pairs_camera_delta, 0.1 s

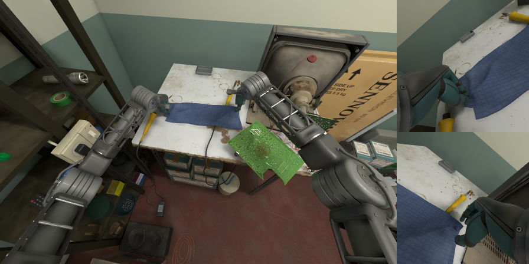R 196 -130 705, 0 58 81, 17 -80 57, 37, tips 15 21 124, 21 72 125, 4 73 125, -12 73 122. L -171 -110 749, 1 53 85, -14 84 -52, 0, tips 15 -41 124, 22 -50 126, 6 -43 123, -13 -47 122. Base. Head 8 55. Camera 1320, 0 -57 -82

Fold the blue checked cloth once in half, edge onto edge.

R: position x=+0 y=+0 z=+0 grip=-1 thumb thumb_x=+0 thumb_y=+0 thumb_z=+0 index index_x=+0 index_y=+0 index_z=+0 middle middle_x=+0 middle_y=+0 middle_z=+0 ring ring_x=+0 ring_y=+0 ring_z=+0 | L: position x=+2 y=-7 z=-12 rotation rx=+0.1 ry=+0.0 rz=+0.0 thumb thumb_x=+7 thumb_y=-43 thumb_z=-27 index index_x=-5 index_y=+29 index_z=-16 middle middle_x=+0 middle_y=+8 middle_z=-5 ring ring_x=+0 ring_y=+0 ring_z=+0 | base forward=+0 left=+0 turn_left=+0.0 | head pan=+0.1 tilt=+0.0
